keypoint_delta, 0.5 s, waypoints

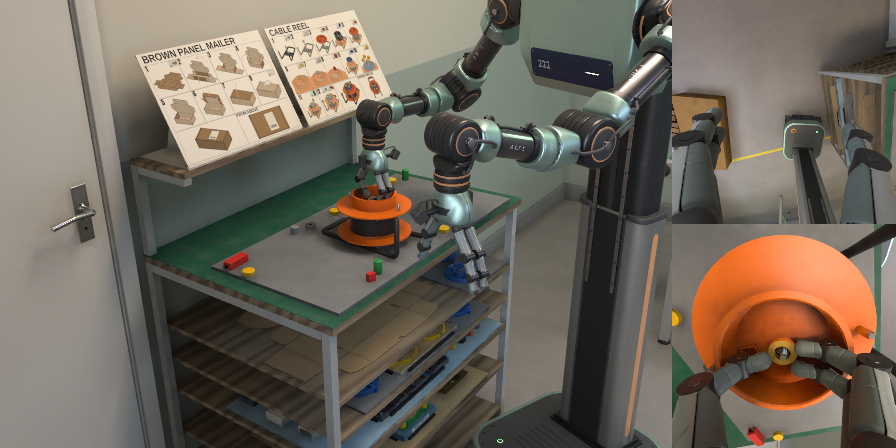R 72 730 1832, -3 100 -1, 60 1 -80, 20, tips 0 -21 130, 12 18 131, -12 14 130. L 175 584 1140, 0 100 0, -53 0 85, 126, tips 0 75 145, 12 -74 147, -12 -74 147. Base. Camera 853, -1 40 92, 100 4 0

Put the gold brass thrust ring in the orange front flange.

R499466500496500505504500493t500496500i500504500m500504500 L500500499499500501499501501 B500500500
